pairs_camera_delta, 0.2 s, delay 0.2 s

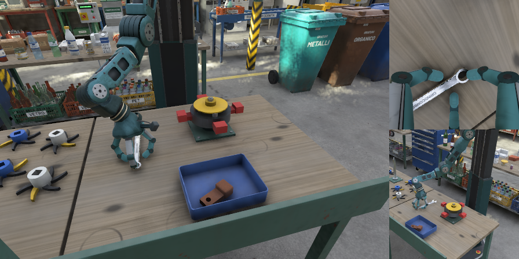R -184 100 691, 11 93 35, -76 31 -57, 52, tips 0 -32 138, 30 18 140, -31 18 140. Base. Camera 478, -3 -82 -57

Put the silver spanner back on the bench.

position x=-2 y=-57 z=-25 rotation rx=-7.4 ry=-1.2 rz=+3.9 grip=+8 thumb thumb_x=+0 thumb_y=-6 thumb_z=+5 index index_x=+3 index_y=+2 index_z=+5 middle middle_x=-3 middle_y=+2 middle_z=+5 | base forward=+0 left=+0 turn_left=+0.0
